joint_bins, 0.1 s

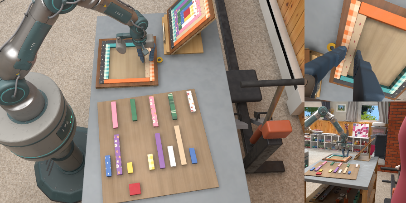R joints -42 41 102 -3 34 -59, 461 373 42, 6 1 -100, -97 -22 -6, 25. Torso joints 220. Base. Camera 693 -458 1163, -12 47 -88, 98 18 -4

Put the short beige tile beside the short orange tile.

133 123 129 129 133 121 79 128 128 128 128
